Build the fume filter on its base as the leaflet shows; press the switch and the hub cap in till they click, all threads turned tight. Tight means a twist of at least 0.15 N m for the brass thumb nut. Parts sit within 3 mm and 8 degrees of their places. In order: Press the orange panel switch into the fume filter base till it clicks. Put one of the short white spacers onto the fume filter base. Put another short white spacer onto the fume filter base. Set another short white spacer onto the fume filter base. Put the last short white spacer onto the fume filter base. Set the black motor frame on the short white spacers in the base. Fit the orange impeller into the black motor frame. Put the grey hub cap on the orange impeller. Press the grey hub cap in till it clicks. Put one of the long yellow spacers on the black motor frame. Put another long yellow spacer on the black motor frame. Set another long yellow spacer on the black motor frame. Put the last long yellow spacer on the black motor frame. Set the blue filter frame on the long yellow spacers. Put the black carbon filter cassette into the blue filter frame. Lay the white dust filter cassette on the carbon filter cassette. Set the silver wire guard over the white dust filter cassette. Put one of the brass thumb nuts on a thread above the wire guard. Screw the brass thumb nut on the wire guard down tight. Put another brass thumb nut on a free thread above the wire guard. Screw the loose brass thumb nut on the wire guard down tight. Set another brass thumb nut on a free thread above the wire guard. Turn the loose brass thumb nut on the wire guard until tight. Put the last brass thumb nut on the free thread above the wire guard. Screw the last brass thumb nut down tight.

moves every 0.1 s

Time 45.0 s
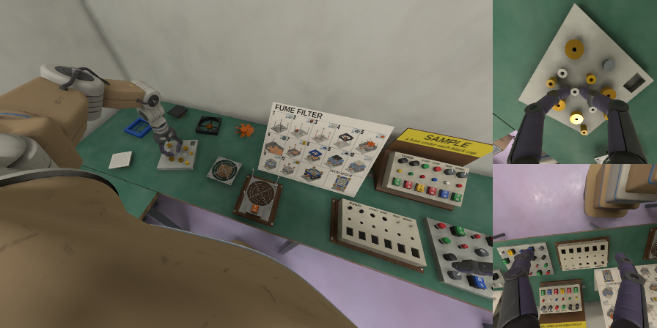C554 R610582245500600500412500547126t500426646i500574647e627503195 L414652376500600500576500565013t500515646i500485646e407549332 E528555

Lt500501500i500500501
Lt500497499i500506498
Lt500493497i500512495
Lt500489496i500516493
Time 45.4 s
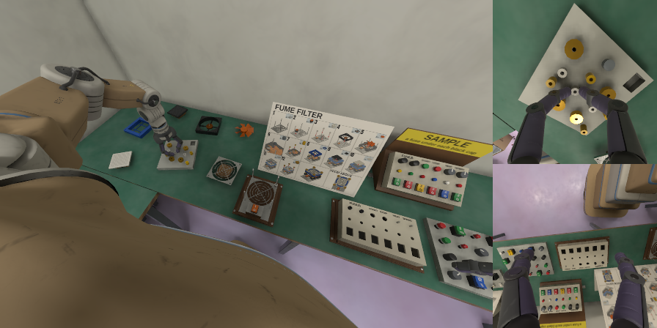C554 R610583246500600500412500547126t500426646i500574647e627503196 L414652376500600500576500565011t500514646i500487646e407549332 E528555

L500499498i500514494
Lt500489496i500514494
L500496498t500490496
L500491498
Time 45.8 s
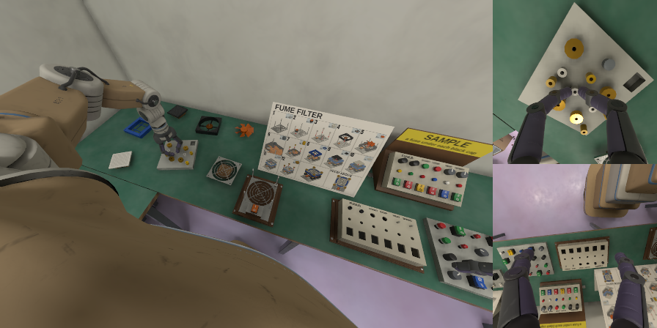C554 R610583245500600500412500547126t500426646i500574647e627503196 L414652376501600500576500565008t500513645i500488646e407549332 E528555

L505484497
L511478495
L523475491
L535475486
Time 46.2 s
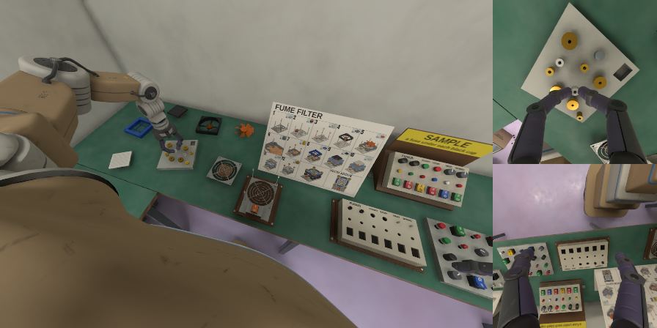C554 R610582245500600500412500547126t500426646i500574647e627503195 L418645374500600500576500565008t500513645i500488646e404544331 E528555

L548478481
L555482479
L559485477e520494511
L561486476e526495513
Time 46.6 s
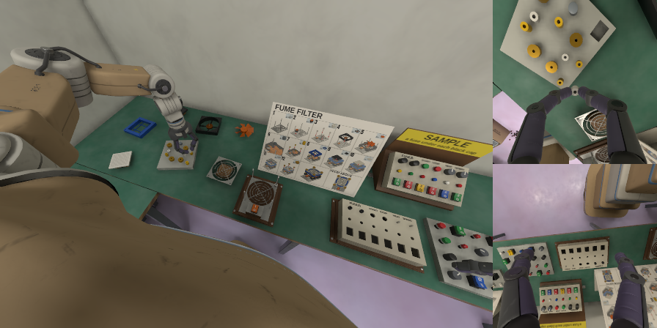C554 R610582246500600500412500547126t500426646i500574647e627503196 L437638367500600500576500565008t500513645i500488646e407541333 E528555

L560487476e532497514
L561487476e538497514
L560487477500500500500e541498512
L561487476e547494511
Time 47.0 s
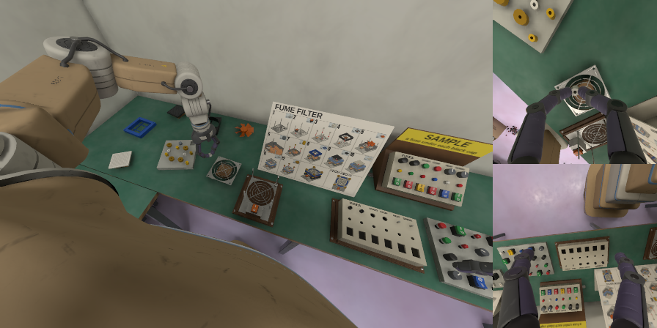C554 R609582245500600500412500547126t500426646i500574647e627503196 L465632357500600501576500565008t500513645i500488646e420539338 E528555

L560487476e553491510
L559487477e554488505
L556489478e554490502
L550490481e549491498
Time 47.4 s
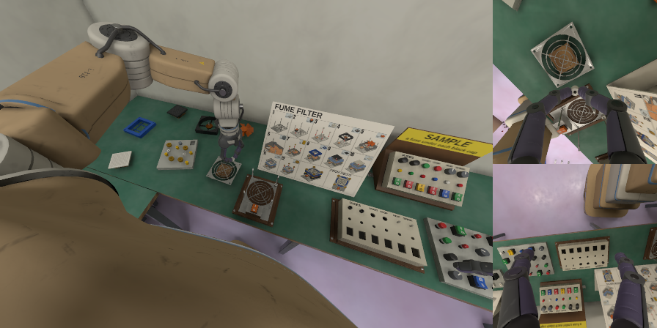C554 R609582245500600500412500547126t500426646i500574647e626503195 L489627347500600501576500565008t500513645i500488646e441535340 E528555

L543494483e544492495
L535498486e537495494
L524503490e527500495
L515506493
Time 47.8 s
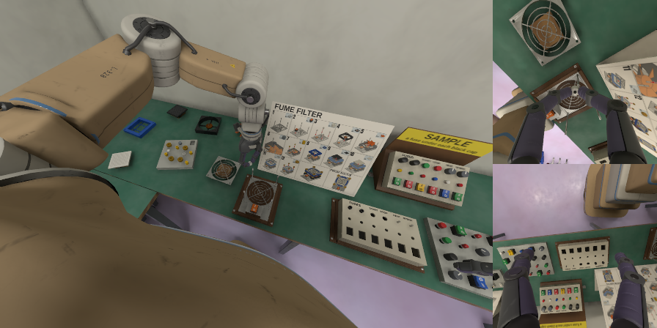C554 R609582245500600500412500547126t500426646i500574647e626502195 L504627342500600500576500565008t500513645i500488646e456532338 E528555

L506508497
L502507498
L499505499
hold
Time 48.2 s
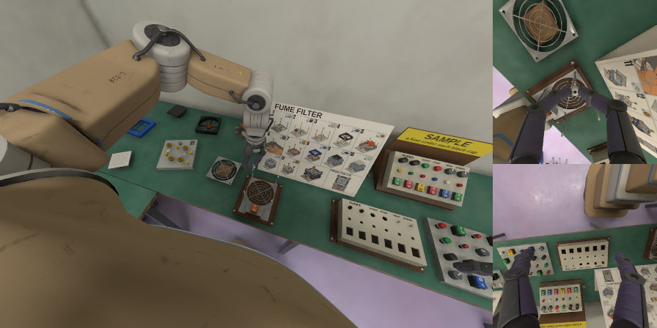C554 R609582245500600500412500547126t500426646i500574647e626502195 L506630341500600500576500565008t500513645i500488646e459535337 E528555

hold
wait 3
L497499500
hold
hold
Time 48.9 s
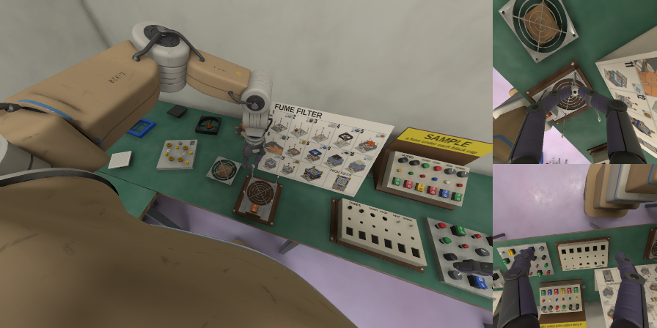C554 R609582245500600500412500547126t500426646i500574647e626503195 L506630341500600500576500565008t500513645i500488646e459535337 E528555

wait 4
L498500500
L498502500
L498504500
L499505500499500500500
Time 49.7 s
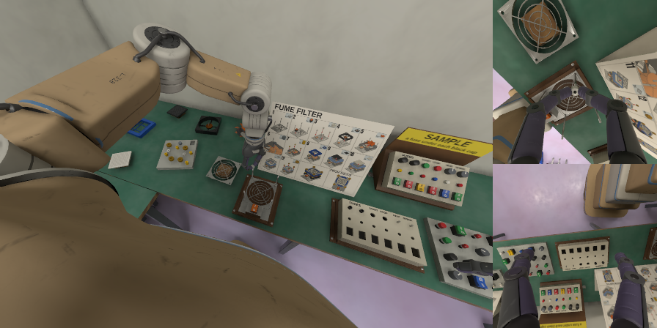C554 R609582245500600500412500547126t500426646i500574647e626503195 L506631341500600500576500565008t500513645i500488646e459535337 E528555

L499505500
L499504499
L499504499
L499504499
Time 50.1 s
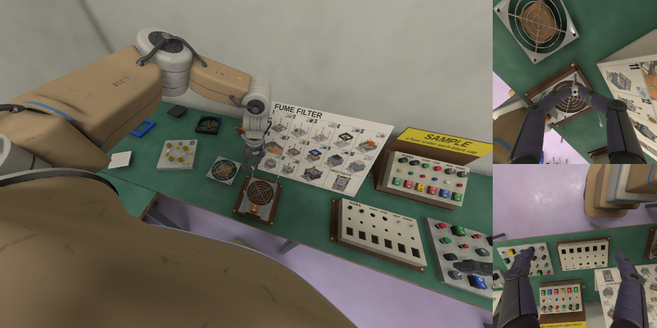C554 R609582245500600500412500547126t500426646i500574647e626503195 L506633341500600499576501565008t500513645i500488646e459537337 E528555

L499503500
hold
L498500499
hold
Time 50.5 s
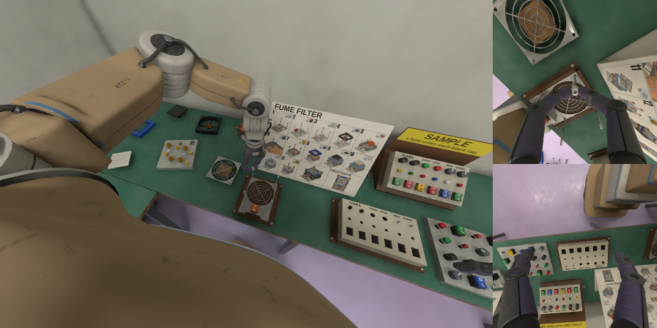C554 R609582245500600500412500547126t500426646i500574647e626503195 L506635341500600499576501565008t500513645i500488646e459538337 E528555

hold
L499510499
L499523499
L498532500
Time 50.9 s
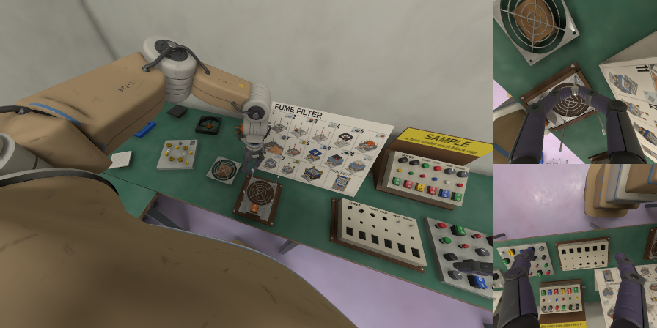C554 R609582245500600500412500547126t500426646i500574647e626503195 L506639341500600499576501565008t500513645i500488646e461541336 E528555

L498534500t500492497i500510496
L499528499t500497499i500504499
L498521499t500501500i500499500
L498511499t500503500i500497500
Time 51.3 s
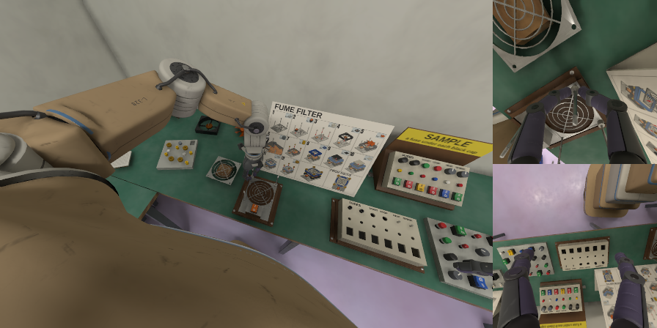C554 R609582245500600500412500547126t500426646i500574647e626503195 L506652341499600499576501565010t500514646i500487646e463549334 E528555

Lt500504500i500496500
hold
Lt500502500i500497500
L499497500t500502500i500498500
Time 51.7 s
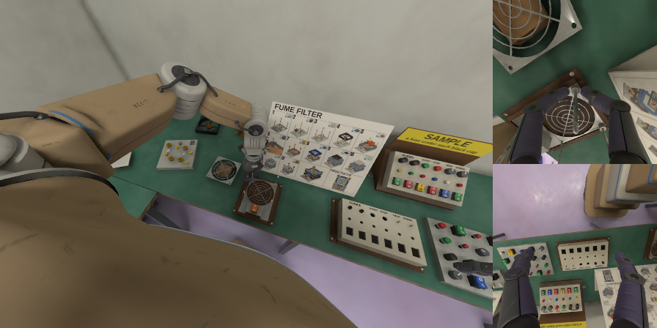C554 R609582245500600500412500547126t500426646i500574647e626503195 L506653341500600499576501565018t500518646i500483646e463550334 E528555

L498494500i500498500
L497489500500499500500
L491484502500495500500
L482481506500490500500
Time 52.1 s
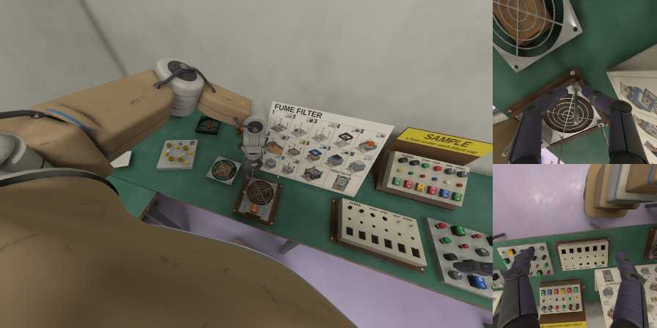C554 R609582245500600500412500547126t500426646i500574647e626503195 L505650341500600499575501566021t500519646i500482646e461548335 E528555

L468481512500481500500
L457485516500474500500
L447489520500469500500
L441493522500465500500
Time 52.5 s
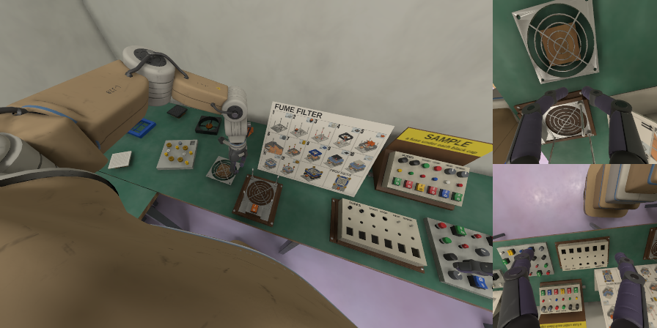C554 R609582245500600500412500547126t500426646i500574647e626503195 L489643348500600500548500588021t500519646i500481646e444544339 E528555

L437495523500462500500e447496500
L439495522500463500500e451495496
L440495522500463500500e457496494
L440495523500463500500
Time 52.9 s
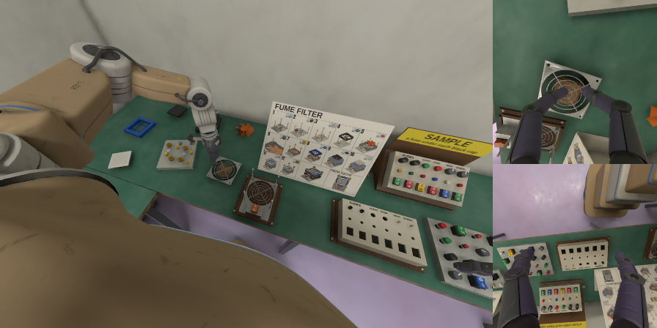C554 R609582245500600500412500547126t500426646i500574647e627503195 L467641357501600500502500600021t500519646i500481646e422542338 E528555

L440496523500464500500
L441496522500464501500
L446497520500467501500
L452498518500471500500
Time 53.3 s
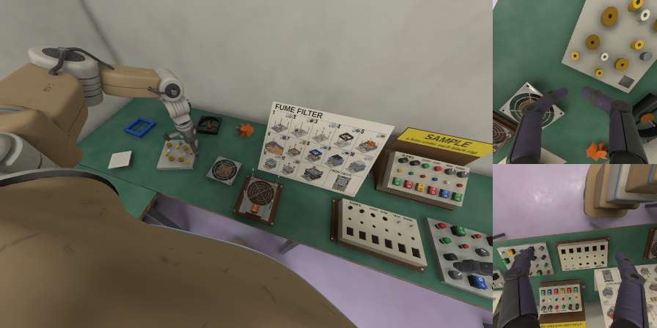C554 R610582245500600500412500547126t500426646i500574647e627503195 L440640367500600500448500585021t500519646i500481646e409542334 E528555

L459501515501475500500
L469504511501481501500
L480507507500487501500
L488508504500492500500
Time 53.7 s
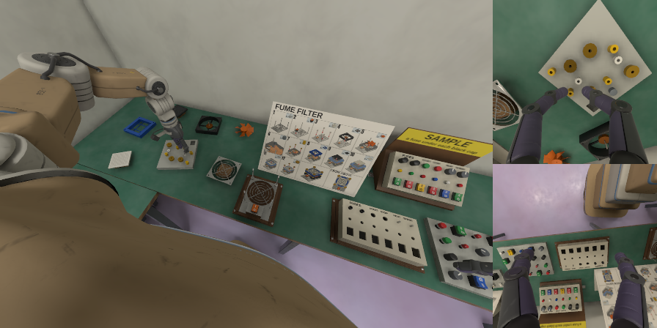C554 R610582245500600500412500547126t500426646i500574647e627503195 L427642373500600500426500567021t500519646i500481646e406544332 E528555

L494508501
L498506500501499500500
hold
L501500499
